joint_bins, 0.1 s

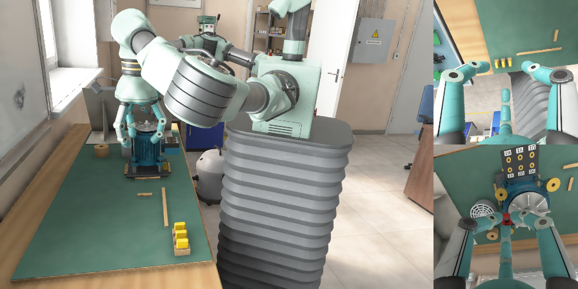R joints 105 13 -102 78 -106 103 132, 548 -33 247, 0 -1 -100, 18 98 -1, 14, tips 0 -14 146, 15 8 146, -11 7 146. L joints 145 79 -122 122 -117 130 -42, 329 411 317, 0 0 -100, 79 -62 0, 59, tips 0 38 147, 33 -19 146, -33 -19 146. Torso joints 448. Base. Camera -54 1015 576, 27 -89 -36, -95 -31 6

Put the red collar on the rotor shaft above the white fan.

127 124 128 126 128 127 127 0 128 128 128 128 128 128 127 128 128 128 128 128 128 128 128 128 108 128 128 128 128 128 128 128 128 128 128 128 128 128
